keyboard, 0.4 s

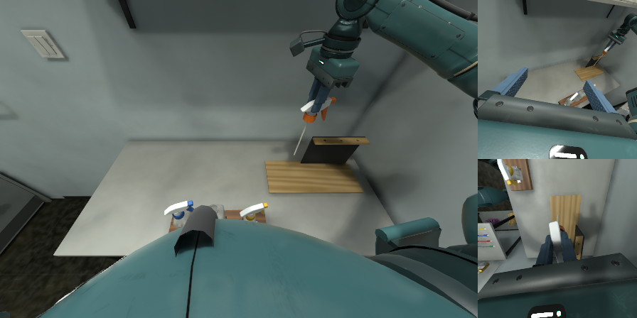R 202 233 390, -1 100 1, -19 -2 98, 17. L -452 37 153, 49 42 76, 83 2 -55, 110. Base. Head -11 50. Camera 657, 0 76 65, 100 0 0

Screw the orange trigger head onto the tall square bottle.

R> a71 r3 s50 q44 x17
